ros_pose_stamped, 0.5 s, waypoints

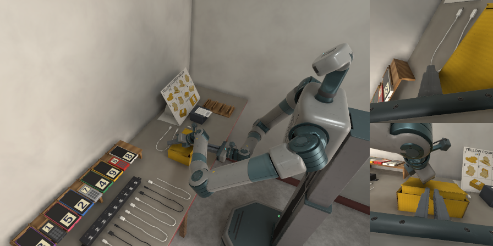R 547 -1 104, 99 -3 -14, -4 -100 -1, 12. L 749 44 80, 82 -3 -58, -46 -63 -62, 0. Base. Camera 253 928 1096, 31 -70 -64, -91 -42 2
right_pose: {position: {x: 0.5473, y: -0.0013, z: 0.1043}, orientation: {x: 0.755, y: -0.015, z: 0.655, w: 0.009}}
right_gripper: {position: 0.0117}
left_pose: {position: {x: 0.7490, y: 0.0435, z: 0.0797}, orientation: {x: -0.800, y: 0.386, z: -0.419, w: 0.187}}
left_gripper: {position: 0.0000}
base: {forward: 0.0000, left: 0.0000, turn_left: 0.000}

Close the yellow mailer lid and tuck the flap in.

right_pose: {position: {x: 0.5138, y: -0.0827, z: 0.1188}, orientation: {x: 0.755, y: -0.016, z: 0.656, w: 0.010}}
left_pose: {position: {x: 0.7463, y: 0.0414, z: 0.0841}, orientation: {x: -0.744, y: 0.364, z: -0.511, w: 0.230}}
base: {forward: -0.0002, left: 0.0000, turn_left: 0.000}
